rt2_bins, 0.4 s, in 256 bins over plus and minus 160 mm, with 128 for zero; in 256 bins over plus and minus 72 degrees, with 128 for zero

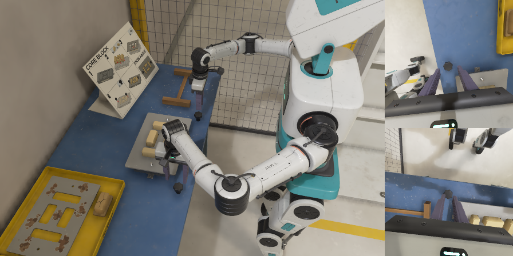R 478 -161 922, 0 0 -100, 0 100 0, 24. L 479 248 921, 0 0 -100, 100 0 0, 56. Base. Camera 267 928 1942, 15 -67 -73, -98 -22 0

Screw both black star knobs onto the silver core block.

0 128 128 128 128 128 128 144 126 127 113 128 128 129 143 128 128 128
